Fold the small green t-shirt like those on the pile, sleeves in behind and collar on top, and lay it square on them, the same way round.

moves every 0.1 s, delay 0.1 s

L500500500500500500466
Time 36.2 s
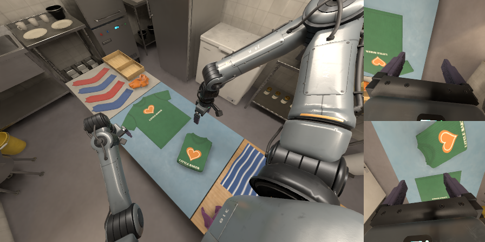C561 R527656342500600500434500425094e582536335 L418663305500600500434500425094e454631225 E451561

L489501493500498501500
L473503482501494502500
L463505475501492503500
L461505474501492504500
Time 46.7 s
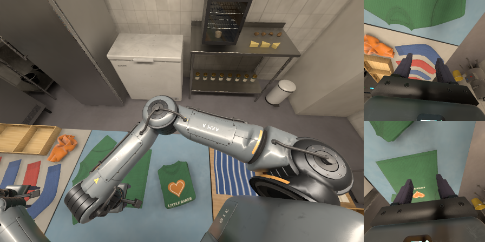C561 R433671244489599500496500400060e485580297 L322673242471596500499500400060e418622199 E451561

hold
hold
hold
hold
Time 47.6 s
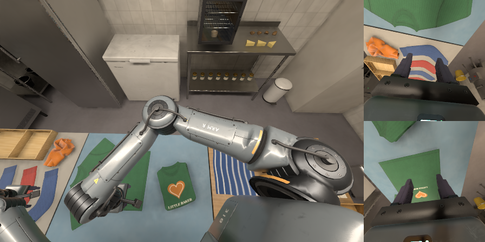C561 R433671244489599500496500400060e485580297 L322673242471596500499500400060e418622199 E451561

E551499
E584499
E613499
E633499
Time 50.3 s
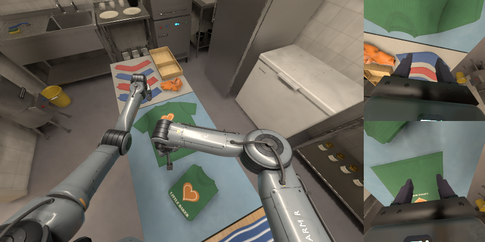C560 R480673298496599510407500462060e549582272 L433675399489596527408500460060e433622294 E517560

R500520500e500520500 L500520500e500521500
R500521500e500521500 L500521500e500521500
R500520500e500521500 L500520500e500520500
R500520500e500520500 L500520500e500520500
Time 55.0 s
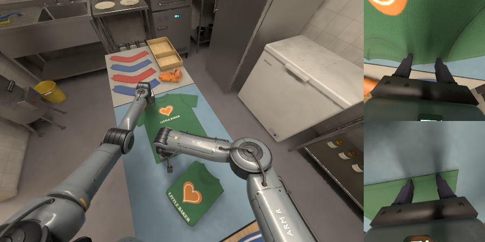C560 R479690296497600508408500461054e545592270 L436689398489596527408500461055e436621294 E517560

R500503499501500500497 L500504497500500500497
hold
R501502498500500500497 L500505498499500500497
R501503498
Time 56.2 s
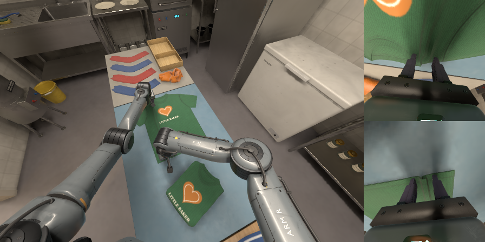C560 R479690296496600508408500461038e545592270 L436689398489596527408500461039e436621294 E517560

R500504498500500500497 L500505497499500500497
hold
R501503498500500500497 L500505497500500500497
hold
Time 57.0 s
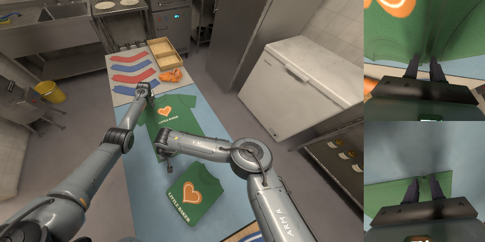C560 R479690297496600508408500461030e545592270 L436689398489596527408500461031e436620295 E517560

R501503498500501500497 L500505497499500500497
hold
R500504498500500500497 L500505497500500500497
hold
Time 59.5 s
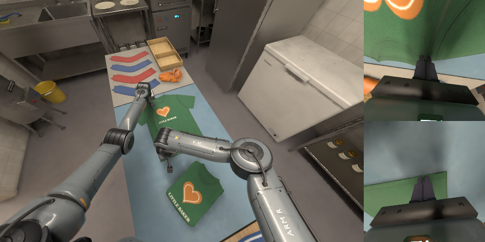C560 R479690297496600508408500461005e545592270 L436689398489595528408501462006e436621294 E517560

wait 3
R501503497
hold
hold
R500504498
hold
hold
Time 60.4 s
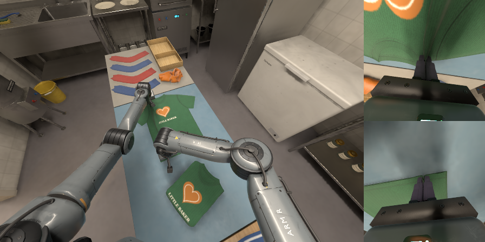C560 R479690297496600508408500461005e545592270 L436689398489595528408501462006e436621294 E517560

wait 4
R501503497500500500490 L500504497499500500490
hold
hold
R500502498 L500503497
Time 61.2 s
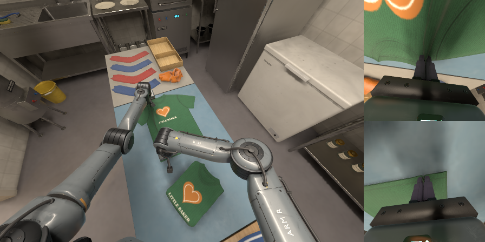C560 R479690297496600509408500461005e546592270 L436689398489596527408501462006e436621294 E517560

R500496498 L500497497
R501488498 L500489497
R501483499 L500483499
R500482500 L499482500
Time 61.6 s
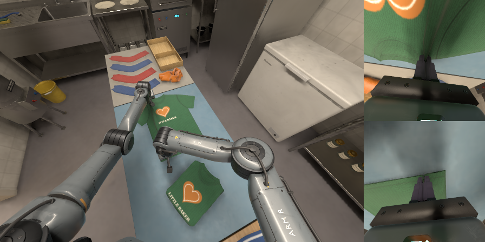C560 R479687296496600509408500461004e546591271 L436687398489596527408500462005e435622294 E517560

R499483500 L499482501
R500483500 L500482500
R500482500 L500482500
R500482500 L500483500
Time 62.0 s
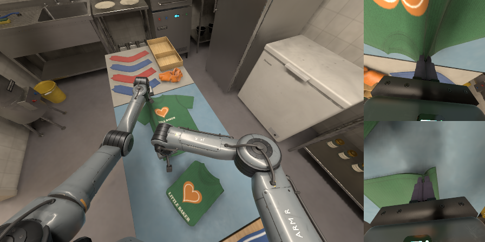C560 R479679296496600508408500461004e548587272 L436679398489596527408500462005e435623293 E517560

R500483500e500486502 L500483500
R500484500e499484502 L500484500
R500490500e500488501 L500490501
hold
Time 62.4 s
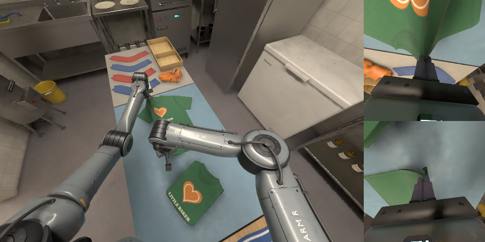C560 R479672296496600509408500461004e548581272 L436672398489596527408500462005e434623293 E517560

hold
hold
R500500500
R500499500 L500498500
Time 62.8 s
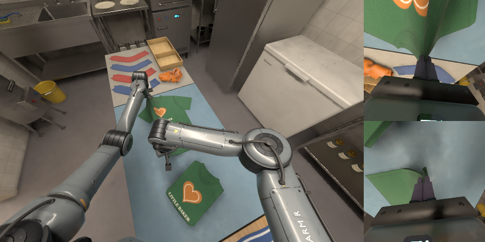C560 R479671296496600508408500461005e548580272 L436671398489596527408500462005e434623293 E517560

R500494500e499495500 L500494500e500495500
R500488500e499488500 L499489500e500488500
R500483501e499482500 L499483501e500482500
R500479500e500479500 L500479500e500480500
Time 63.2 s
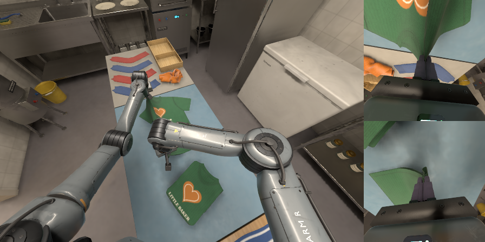C560 R479670296496600508408500461005e548580272 L436670398489596527408500462005e434623293 E517560

R500475500e500477500 L500474500e499479500
R500475500e500478500 L500475500e499479500
R500479500e500479500 L500478500e500479500
R501479499e500479500 L500479500e500479500
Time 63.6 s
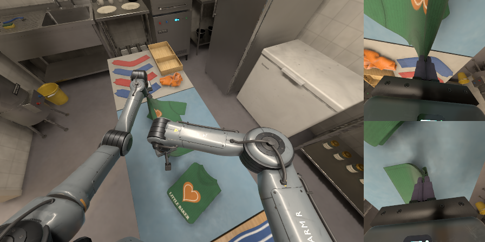C560 R479669296496600508408500461004e548581272 L436669398489596527408500462005e433624293 E517560

R501479500e500479500 L500479500e500479500
R500479500e499479500 L500479500e500479500
R500479500e499479500 L500480500e500479500
R500480500e499479500 L500480500e501479500
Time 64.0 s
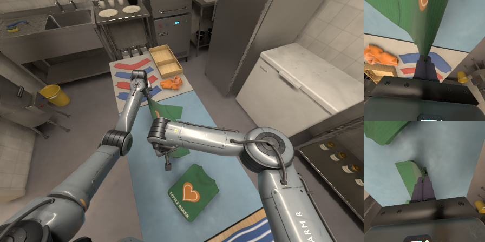C560 R479669296496600508408500461004e548580272 L436669398489596527408500462005e433624293 E517560

R500481500e499480500 L500480500e500479500
R500479500e499480500 L500479500e500479500
R500479500e500480500 L500480500e500479500
R500478500e500479500 L501479500e500479500
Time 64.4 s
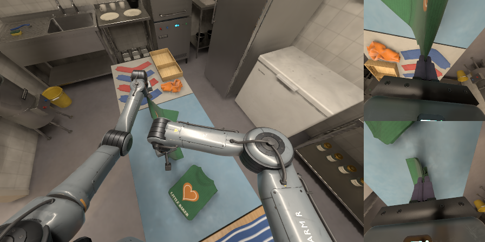C560 R479669296496600508408500461004e548581272 L436669398489596527408500462005e434624293 E517560

R500479500e499479500 L500479500e500479500
R500481500e499480500 L499480501e500479500
R500485500e499482500 L500485500e501480500
R500491500e499488500 L500491500e501486500
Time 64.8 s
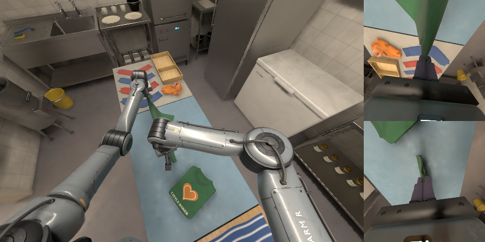C560 R479670296496600508408500461004e548581272 L436669398489596527408500462005e434624293 E517560

hold
L500499500
hold
hold
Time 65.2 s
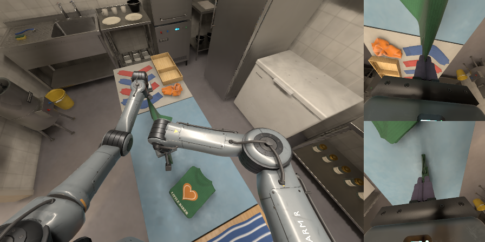C560 R479671296496600508408500461004e548580272 L436671398489596527408500462005e434623293 E517560

R500499500
hold
hold
hold
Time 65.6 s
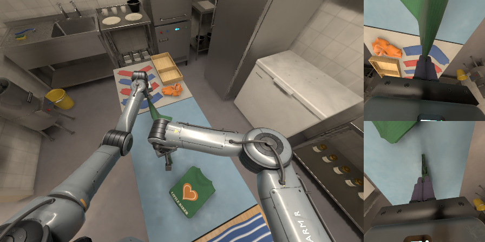C560 R479671296496600508408500461004e548580272 L436670398489596527408500462005e434623293 E517560

hold
hold
hold
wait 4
R501489499501498500500 L495489497502498501500
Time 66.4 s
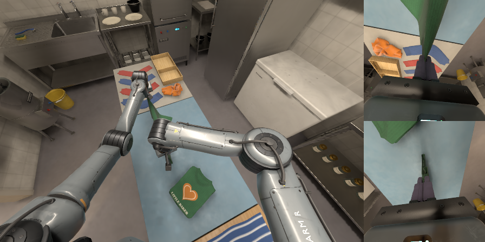C560 R479671296496600508408500461004e548580272 L436670398489596527408500462005e434623293 E517560

R502479498503497501500e508481501 L491479494503496502500
R503476497504497502500e510473501 L490476492503496502500e494505496
R503477496503496502500e510477500 L491477492503497501500e489508493
R503478496503496501500 L492479491503496501500
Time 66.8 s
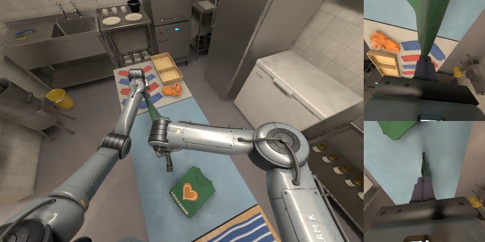C560 R480663295494599513410500457004e551573273 L433662395486594531410500457005e432626291 E517560

R501480496503496501500 L488481489502496502500
R502481496503496502500 L490482489502496502500
R503483496502496502500 L490483490503496501500
R502485496502496501500 L489486489503496501500
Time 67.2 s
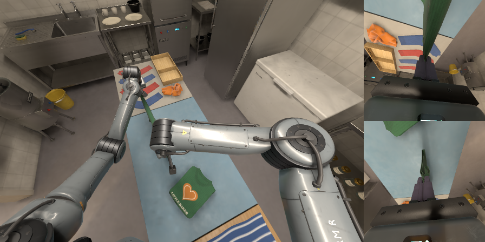C560 R481654293491598517412500452004e556567272 L428653390482592534412500452005e425629288 E517560

R502488496502496501500 L488488488502496502500
R503490495502496501500 L488489487502496502500
R503490495502496501500 L488490487502495501500
R502491495502495501500 L488492486502495501500
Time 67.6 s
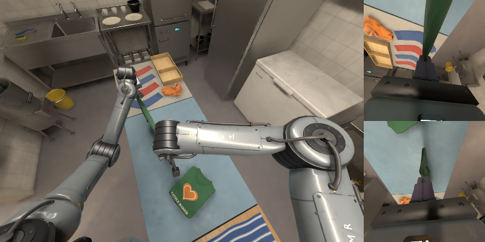C560 R482648291488597519415500447004e560564271 L423648385478591536415500447005e419632284 E517560

R503492495502495501500 L488492485502495502500
R504492494502495502500 L487492484502495502500
R503492494502495502500 L487493483501495501500
R503493494501495501500 L487493482501495501500
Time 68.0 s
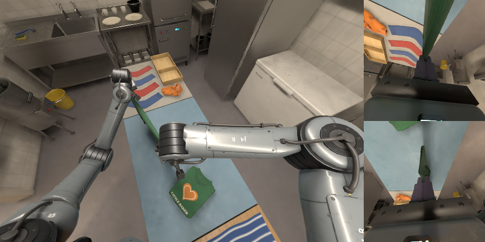C560 R483645289484596522420500441004e565562270 L418644378473589537420500441005e411634281 E517560

R503494494501494501500 L487494481502494501500
R503495494501494501500 L487496481502494502500
R504496493501494501500 L487496480501494502500
R503497493501494501500 L486497478501494501500
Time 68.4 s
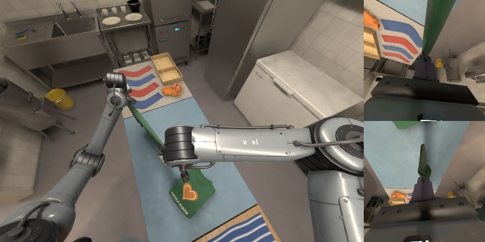C560 R484642286481596522425500434004e569561269 L412642369468587537425500434005e403635276 E517560

R503498493501494501500 L487498479501494501500
L493500487
R501500499 L498500497
hold
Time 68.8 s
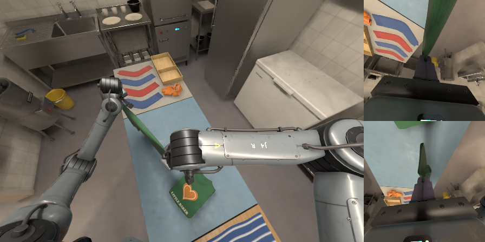C560 R485641284478595522429500429004e572561268 L408641362465586536429500430005e395635271 E517560

hold
hold
hold
hold
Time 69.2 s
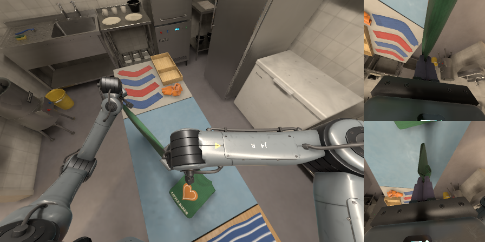C560 R486642284478595522429500429004e572561268 L408641362465587535429500429005e395635271 E517560

hold
hold
hold
hold
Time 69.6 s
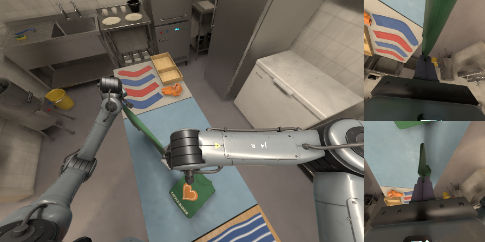C560 R486642284478595522429500429004e572561268 L408641362465587535429500429005e396635271 E517560

R503504503500500499500e498498500 L502504502500499499500
R506509505500500497500e499498500 L504509504500499498500
R507511506500500497500 L506511506
R506511506499500498500 L507511507500500498500
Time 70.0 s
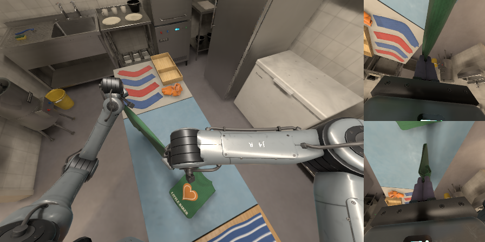C560 R487644285481596522429502429004e572560268 L409643363466587535430501429005e397635271 E517560

R507511507499500497500 L507510508501500498500
R508512508500500497500 L507512507501500498500
R508512508500499497500 L508513508500500497500
R509513509500500497500 L509513509500500497500
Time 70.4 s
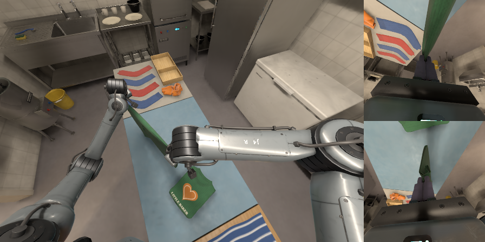C560 R490649289485597521429504429004e571563269 L412648367469588535430504429005e401637272 E517560

R510513510500500497500 L510513510501500497500
R510514510500500497500 L511515510501500497500
R512516510500500496500 L511516511501500497500
R512516512501500496500 L512515512501500497500
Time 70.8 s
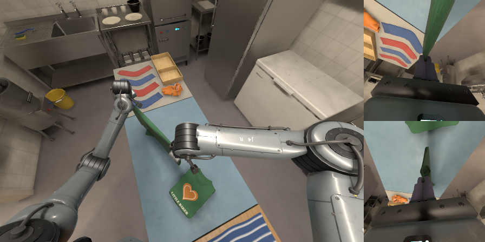C560 R494654293489597520429507429004e571565269 L416654370473589536430507429005e407639273 E517560

R512516512501500496500 L512515513501500497500
R513516512501500496500 L513516513501500496500
R514516513501500496500 L513516513501501496500
R513515513501500496500e497502501 L513515512501501497500
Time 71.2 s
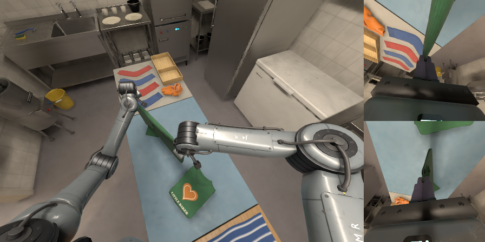C560 R500662298495598521430512430004e570568270 L422661376478590537430511429005e415640274 E517560

R513514513501500496500 L513514513501500497500
R513513513501501496500 L513513513501500496500
R513512513501501496500 L513513512502500496500
R512511512501500496500 L512511512502500496500
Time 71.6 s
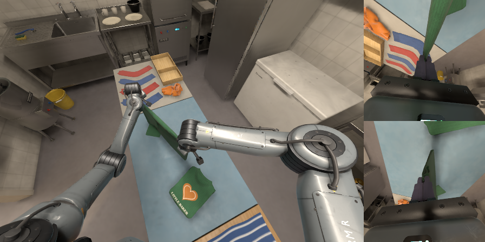C560 R506669304501597522430516430004e569571270 L428668382483591538430516430005e424640276 E517560

R512510512501500496500 L512510512502500496500
R512508512501500496500 L512508512502500497500
R512507511502501496500 L512507512502500497500
R512507512502501496500 L512507512502500496500
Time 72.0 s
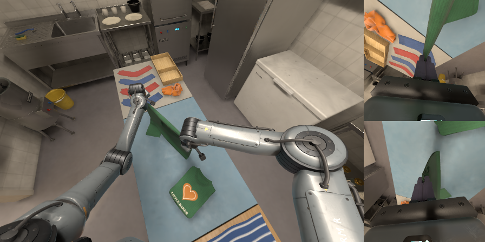C560 R511673309507597523431521431004e568573270 L433673387488591540431521431005e431639278 E517560

R512507512502500496500 L512507512502500496500
R512507512502500496500 L512506512503501496500
R512507511502500496500 L511506511503501497500
R511507511502500496500 L512507511502500497500
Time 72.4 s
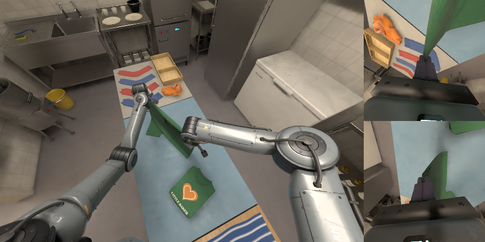C560 R517677315513596526432528432004e566574271 L439676393494590543432528432005e437637280 E517560

R512508512503500497500e495501501 L512509512502500497500e506495504
R512508512503500497500 L512508512503500497500e510493506
R512509511502500497500 L510509511502500497500
R512510511502500497500 L512510511502500497500
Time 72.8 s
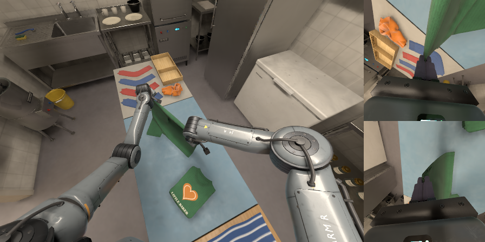C560 R522681320518594530434534433004e565575271 L444680398498589546434534433005e441634283 E517560

R511510512503500498500 L511510511503500497500
R511510511503500498500 L511510511503500497500
R512511510502500498500 L511511511502500498500
R511511511502500498500 L511511512502500498500
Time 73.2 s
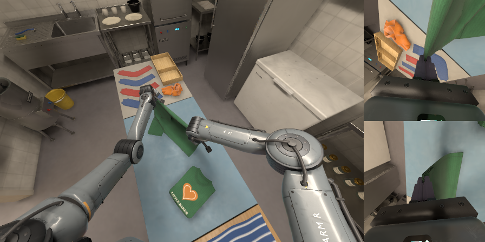C560 R527685325521592533435538434004e564578271 L449684403502587549435538434005e444630286 E517560

R511511511503500498500 L510511511502500497500
R510511510502500498500 L510510510502500497500
R506507506 L506506506
R502502502501500499500
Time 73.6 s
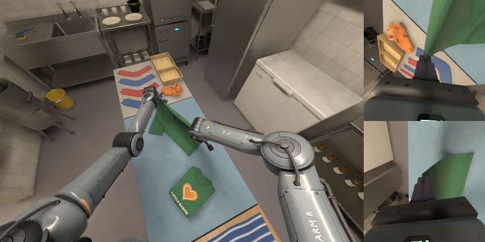C560 R531690330523591535436542436004e563582271 L453689408505586551436542435005e445623292 E517560

hold
hold
L500500500
hold
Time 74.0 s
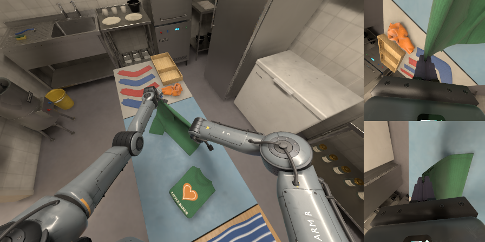C560 R532690330524590536436543436004e563583271 L454690408505586551437542435005e445622292 E517560

hold
hold
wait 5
R496500496 L496501496500501499500
R491501491501501499500 L491501492501502499500
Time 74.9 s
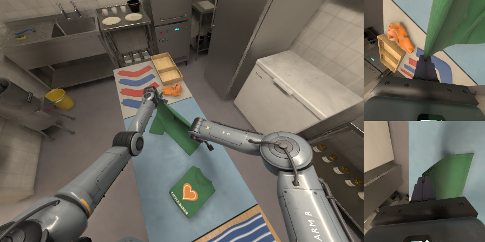C560 R532690330524590536436543436004e563583271 L454690408505586551436542435005e445622292 E517560

R489502489 L489503489501501499500
R489503489501500499500 L490504490501501498500
R491502491501500498500 L491503491
R490503491501500498500e491502501 L490504490501500499500
